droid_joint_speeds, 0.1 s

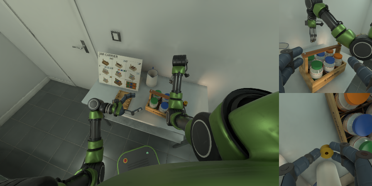R joints 22 22 105 -20 -99 -152, 539 -442 182, -8 9 -99, -51 85 11, 16, tips 0 -17 144, 12 16 146, -12 18 146. L joints -12 -1 113 95 -110 25, 397 -88 270, 13 -99 -7, -99 -13 1, 86, tips 0 52 146, 12 -51 147, -12 -51 147. Torso joints 669. Base. Head -17 56. Camera 102 -21 822, 53 -16 -83, -29 -96 0

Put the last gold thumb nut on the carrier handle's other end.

[-0.45, -0.33, 0.71, 0.12, -0.07, -0.04, 0.99, 0.000, 0.000, 0.000, 0.000, 0.000, 0.000, 0.000, 0.000, 0.000, 0.00, 0.00, 0.00, 0.00, 0.00, 0.00, 0.32, 0.000, 0.000, 0.000, 0.000, 0.000, 0.000, 0.000, 0.000, 0.000, 0.000, 0.000, 0.000, 0.00, 0.00, 0.00]
